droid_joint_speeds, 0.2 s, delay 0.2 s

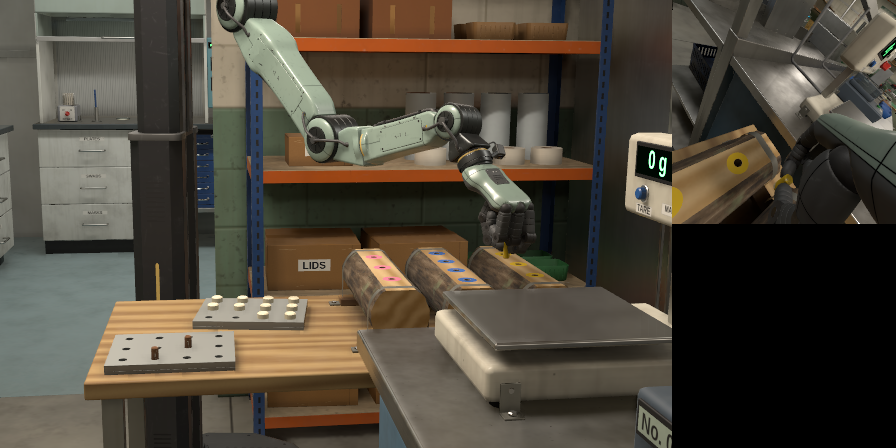R joints 46 40 65 -7 -69 11, 602 -543 958, -1 0 -100, 55 -84 -1, 1, tips 22 41 128, 25 67 130, 8 53 78, -14 50 69. Torso joints 705. Base. Camera 294 -2102 1302, 0 98 -18, 100 0 1

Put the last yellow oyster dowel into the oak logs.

[-0.08, 0.12, -0.42, -0.08, 0.28, 0.15, 1.00, 0.000, 0.000, 0.000, 0.000, 0.000, 0.000, 0.000, 0.000, 0.000, 0.000, 0.000, 0.000, 0.000, 0.000, 0.000, 0.00]
